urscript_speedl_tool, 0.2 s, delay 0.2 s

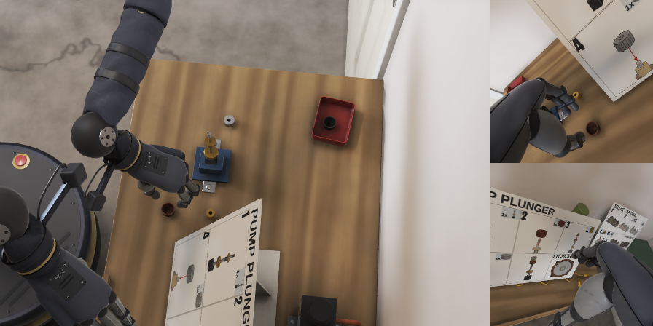R -192 1048 245, 0 100 0, 77 0 -64, 96, tips 15 -12 123, 21 106 124, 4 106 125, -13 107 122, -28 104 102. L -125 1292 495, 0 100 1, -99 0 15, 32, tips 15 -23 124, 24 -70 125, 7 -70 125, -10 -41 66, -21 -39 59. Base. Camera 1360, 1 92 40, 100 -1 0

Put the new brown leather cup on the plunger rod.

speedl(in_tool([0.000, 0.000, 0.000, 0.00, 0.00, 0.00]), a=5) # right
rq_move(0) # right
set_thumb([0.000, 0.000, 0.000]) # right
set_index([0.000, 0.000, 0.000]) # right
set_middle([0.000, 0.000, 0.000]) # right
set_ring([0.000, 0.000, 0.000]) # right
set_little([0.000, 0.000, 0.000]) # right
speedl(in_tool([0.002, -0.001, 0.004, 0.00, 0.00, 0.00]), a=5) # left
rq_move(169) # left
set_thumb([0.000, 0.000, 0.000]) # left
set_index([0.000, 0.000, 0.000]) # left
set_middle([0.000, 0.000, 0.000]) # left
set_ring([0.000, 0.000, 0.000]) # left
set_little([0.000, 0.000, 0.000]) # left
set_base([0.000, 0.000, 0.00])
